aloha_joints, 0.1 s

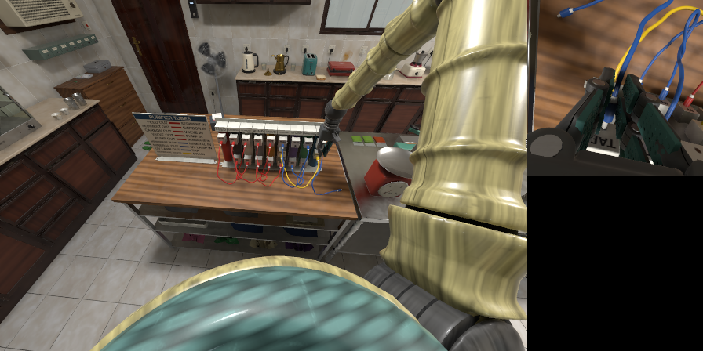R joints 137 26 -11 99 -19 -34 12, 704 -520 236, 0 0 -100, 37 93 0, 13. Torso joints 822. Base. Head -17 48. Camera 126 -24 826, 64 -20 -74, -29 -96 0
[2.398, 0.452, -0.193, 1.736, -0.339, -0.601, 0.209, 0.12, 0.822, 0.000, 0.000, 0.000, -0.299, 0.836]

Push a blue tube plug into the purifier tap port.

[2.385, 0.455, -0.186, 1.712, -0.336, -0.614, 0.205, 0.00, 0.822, 0.000, 0.000, 0.000, -0.299, 0.836]
